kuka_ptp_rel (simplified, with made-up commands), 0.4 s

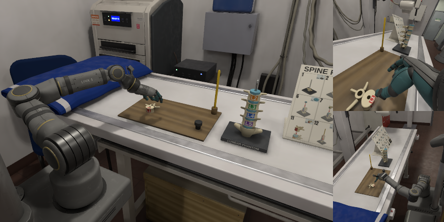R joints -83 80 -99 113 60 47 72, 535 29 89, 57 5 -82, 10 -99 1, 39, tips 13 4 104, 12 74 105, 5 37 62. Torso joints 404. Base. Camera -239 -436 515, 78 41 -47, 47 -88 1

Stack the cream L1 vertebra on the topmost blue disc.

PTP_REL {A1 -1.11, A2 3.59, A3 2.42, A4 -2.21, A5 1.30, A6 0.41, A7 4.75}
